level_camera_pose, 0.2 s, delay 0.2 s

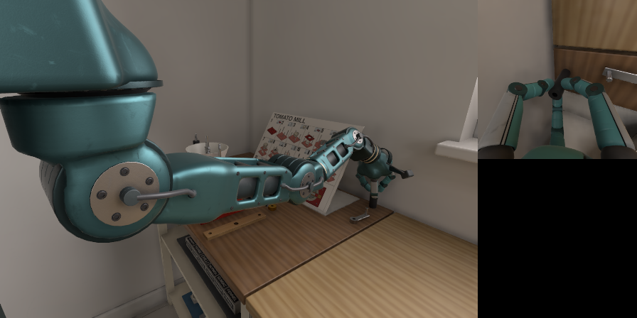R 432 354 720, 33 89 31, -94 35 0, 16, tips 0 -15 151, 14 8 152, -16 9 152. Base. Camera 420, 0 32 95, 100 1 0
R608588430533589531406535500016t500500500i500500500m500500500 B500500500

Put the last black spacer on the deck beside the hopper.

R606583426531590530406533498001t500521489i472484479m528484480
